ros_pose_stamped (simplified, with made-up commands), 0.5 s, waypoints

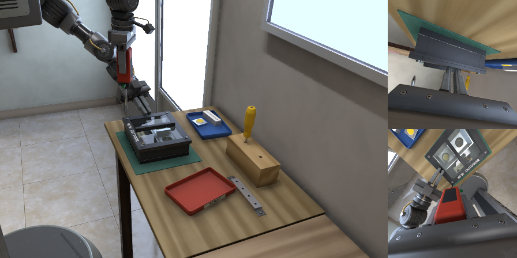R 386 -130 251, 0 1 -100, -77 -64 0, 42. L 455 -149 75, -9 -89 -45, 99 -10 1, 7. Base. Camera -219 -1026 658, 63 59 -50, 71 -70 6
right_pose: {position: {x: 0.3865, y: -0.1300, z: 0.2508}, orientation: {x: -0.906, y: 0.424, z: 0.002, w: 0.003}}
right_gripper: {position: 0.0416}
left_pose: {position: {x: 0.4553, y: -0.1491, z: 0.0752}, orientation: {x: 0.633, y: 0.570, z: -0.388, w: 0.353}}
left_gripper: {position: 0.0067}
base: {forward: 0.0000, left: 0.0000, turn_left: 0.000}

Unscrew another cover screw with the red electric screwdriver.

right_pose: {position: {x: 0.3872, y: -0.1309, z: 0.2161}, orientation: {x: -0.907, y: 0.420, z: -0.002, w: 0.003}}
right_gripper: {position: 0.0317}
left_pose: {position: {x: 0.4549, y: -0.1475, z: 0.0683}, orientation: {x: 0.635, y: 0.575, z: -0.383, w: 0.347}}
left_gripper: {position: 0.0083}
base: {forward: 0.0001, left: 0.0000, turn_left: 0.000}
